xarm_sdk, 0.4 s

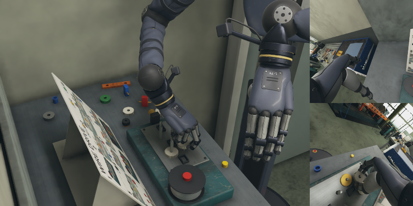R 281 -248 966, 0 0 -100, 33 94 0, 32, tips 16 24 124, 24 71 126, 6 71 125, -10 43 56, -22 42 51. L 503 -78 1239, 0 0 -100, -100 0 0, 96, tips 15 12 123, 21 -106 124, 4 -106 125, -13 -107 122, -28 -104 102. Camera 1074 -126 1739, -76 -20 -62, -26 97 0
right.set_servo_cartesian([281.2, -248.5, 965.8, 179.8, -0.1, 160.9])
right.set_gripper_position(279)
right.move_thumb(15.9, 24.3, 124.2)
right.move_index(23.9, 70.8, 125.5)
right.move_middle(6.2, 70.9, 124.9)
right.move_ring(-9.9, 43.2, 55.8)
right.move_little(-21.8, 41.7, 50.9)
left.set_servo_cartesian([502.9, -77.8, 1238.7, 180.0, 0.0, -90.0])
left.set_gripper_position(850)
left.move_thumb(15.0, 12.0, 123.1)
left.move_index(21.1, -105.6, 124.2)
left.move_middle(4.0, -106.2, 125.3)
left.move_ring(-12.6, -106.9, 121.5)
left.move_little(-28.2, -104.4, 102.2)

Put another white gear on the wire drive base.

right.set_servo_cartesian([281.3, -248.5, 956.3, 179.8, -0.1, 160.8])
right.set_gripper_position(145)
right.move_thumb(17.2, 35.6, 121.9)
right.move_index(23.0, 64.3, 124.3)
right.move_middle(6.1, 66.7, 123.8)
right.move_ring(-10.1, 43.4, 55.6)
right.move_little(-21.4, 41.4, 51.4)
left.set_servo_cartesian([502.7, -77.7, 1238.7, 180.0, 0.0, -90.0])
